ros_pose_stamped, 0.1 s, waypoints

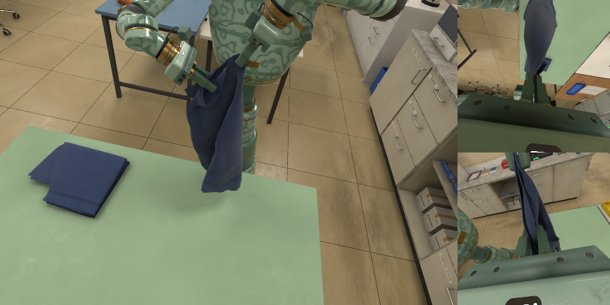R 484 -96 1318, -5 86 -51, 100 5 -1, 14. L 487 -31 1408, -3 -41 -91, 100 -8 0, 4. Base. Camera 1115 -17 1756, -68 0 -74, -15 98 14
right_pose: {position: {x: 0.4840, y: -0.0958, z: 1.3177}, orientation: {x: -0.600, y: -0.629, z: -0.337, w: 0.362}}
right_gripper: {position: 0.0144}
left_pose: {position: {x: 0.4872, y: -0.0310, z: 1.4083}, orientation: {x: 0.720, y: 0.662, z: -0.154, w: 0.142}}
left_gripper: {position: 0.0043}
base: {forward: 0.0000, left: 0.0000, turn_left: 0.000}

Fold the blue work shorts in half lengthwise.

right_pose: {position: {x: 0.4841, y: -0.0963, z: 1.3176}, orientation: {x: -0.597, y: -0.630, z: -0.338, w: 0.365}}
right_gripper: {position: 0.0141}
left_pose: {position: {x: 0.4873, y: -0.0308, z: 1.4094}, orientation: {x: 0.721, y: 0.659, z: -0.156, w: 0.143}}
left_gripper: {position: 0.0000}
base: {forward: -0.0001, left: -0.0001, turn_left: 0.000}
